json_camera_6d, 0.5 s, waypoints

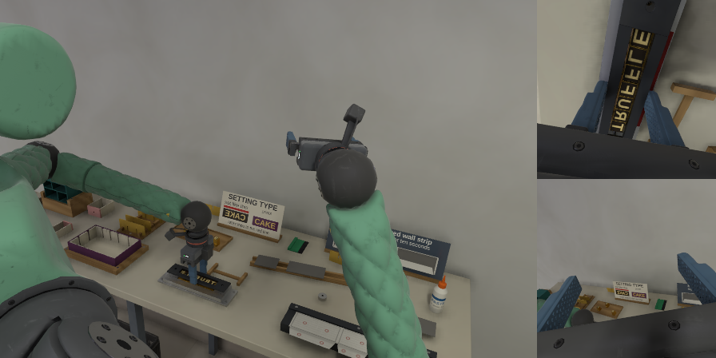R 102 -76 791, -6 -36 93, 99 6 9, 110. L -215 295 1241, -4 90 43, 41 -37 83, 43. Camera 859, 4 -90 -43
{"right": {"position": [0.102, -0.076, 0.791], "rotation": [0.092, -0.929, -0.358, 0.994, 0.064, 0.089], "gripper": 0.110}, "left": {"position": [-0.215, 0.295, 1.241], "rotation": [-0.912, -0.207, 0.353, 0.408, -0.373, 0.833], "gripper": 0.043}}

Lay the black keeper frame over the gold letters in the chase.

{"right": {"position": [0.102, -0.076, 0.791], "rotation": [0.093, -0.928, -0.360, 0.994, 0.065, 0.089], "gripper": 0.110}, "left": {"position": [-0.216, 0.293, 1.240], "rotation": [-0.911, -0.213, 0.352, 0.409, -0.376, 0.832], "gripper": 0.033}}
